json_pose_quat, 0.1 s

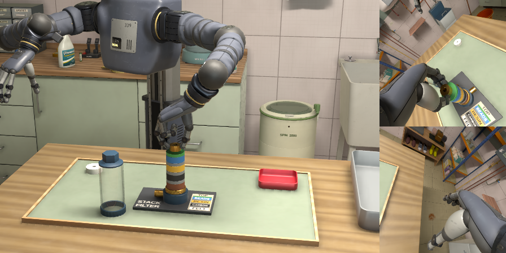R 593 8 241, 0 0 -100, 100 0 0, 96, tips 15 -12 123, 21 106 124, 4 106 125, -13 107 122, -28 104 102. L 528 542 181, -1 1 -100, -32 95 1, 23, tips 15 -29 124, 24 -67 125, 7 -66 125, -10 -40 63, -21 -40 56. Base. Camera 1604 1353 693, -77 -55 -33, -58 81 0
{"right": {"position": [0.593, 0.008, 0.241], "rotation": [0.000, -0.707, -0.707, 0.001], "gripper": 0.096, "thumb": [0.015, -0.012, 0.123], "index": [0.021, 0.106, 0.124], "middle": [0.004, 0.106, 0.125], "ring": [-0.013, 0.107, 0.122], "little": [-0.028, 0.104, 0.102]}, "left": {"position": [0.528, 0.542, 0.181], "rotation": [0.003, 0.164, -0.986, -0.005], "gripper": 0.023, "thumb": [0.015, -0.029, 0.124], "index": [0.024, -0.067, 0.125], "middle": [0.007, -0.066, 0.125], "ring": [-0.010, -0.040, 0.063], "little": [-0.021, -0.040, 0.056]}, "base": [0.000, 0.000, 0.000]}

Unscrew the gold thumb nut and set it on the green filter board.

{"right": {"position": [0.593, 0.007, 0.241], "rotation": [0.000, -0.707, -0.707, 0.000]}, "left": {"position": [0.528, 0.541, 0.181], "rotation": [0.001, 0.381, -0.925, -0.001], "gripper": 0.008, "thumb": [0.016, -0.042, 0.120], "index": [0.023, -0.060, 0.123], "middle": [0.006, -0.058, 0.122], "ring": [-0.010, -0.040, 0.061], "little": [-0.021, -0.041, 0.055]}}
